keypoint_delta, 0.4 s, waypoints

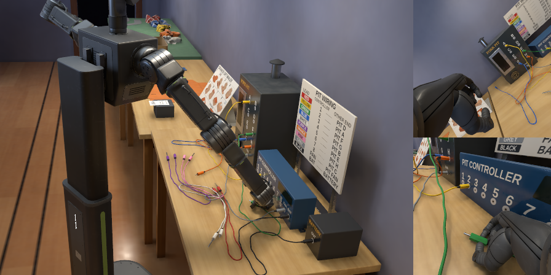R 252 995 1520, -34 87 37, 74 0 68, 3, tips 15 27 90, 15 49 91, 6 37 62, -8 34 55, -18 33 49. L -247 640 2063, 33 94 8, -92 34 -21, 13, tips 14 -22 90, 14 -58 92, 5 -37 62, -8 -34 55, -18 -33 50. Base. Camera 994, 2 42 91, 100 -5 0

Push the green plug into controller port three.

R500500500504500504497500497t500505498i501495498m500500496r500500496l501500496 L500500500496502499504499501t500500500i500500500m500500500r500500500l500500500 B500500500
